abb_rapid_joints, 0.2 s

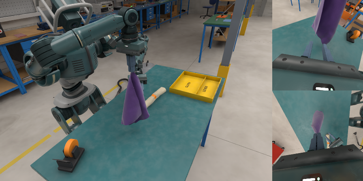R joints 118 17 -90 77 -65 104 -26, 464 -50 387, 0 0 -100, -100 1 0, 1. L joints 72 66 -97 134 -152 23 46, 408 82 165, 51 -72 -46, -82 -58 -1, 33. Torso joints 418. Base. Camera 847 -593 693, -47 70 -53, 84 53 -5
T_ROB_R: MoveAbsJ [118.5,16.8,-90.5,76.9,-64.9,103.5,-26.2], vmax, fine, tool0;
T_ROB_R: g_MoveTo 1.0;
T_ROB_L: MoveAbsJ [72.4,65.7,-97.0,134.2,-152.3,22.7,46.0], vmax, fine, tool0;
T_ROB_L: g_MoveTo 32.8;
Set_torso [417.9];
Set_base [0.0,0.0,0.0];

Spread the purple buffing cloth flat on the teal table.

T_ROB_R: MoveAbsJ [118.4,16.9,-90.5,77.1,-65.0,103.4,-26.2], vmax, fine, tool0;
T_ROB_R: g_MoveTo 3.0;
T_ROB_L: MoveAbsJ [61.4,62.1,-87.6,131.4,-159.6,25.0,49.6], vmax, fine, tool0;
Set_torso [419.3];
Set_base [0.1,0.2,0.0];
